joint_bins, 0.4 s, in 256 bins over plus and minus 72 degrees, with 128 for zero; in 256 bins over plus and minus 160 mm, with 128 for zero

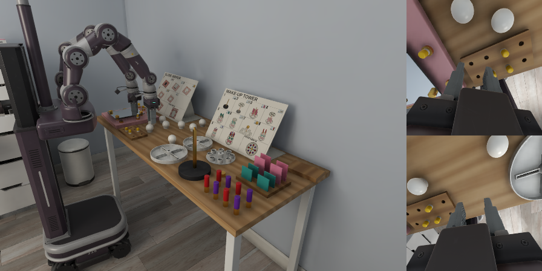R joints -1 12 32 102 0 35 1, 409 -182 129, -1 0 -100, 1 -100 0, 36. L joints -25 15 31 102 0 31 0, 381 40 111, 0 0 -100, -43 -90 0, 36. Torso joints 628. Base. Camera -4 -1439 600, 46 79 -40, 87 -50 1

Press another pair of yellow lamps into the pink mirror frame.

128 128 128 128 128 128 128 99 104 131 131 128 128 123 132 99 128 128 128 128
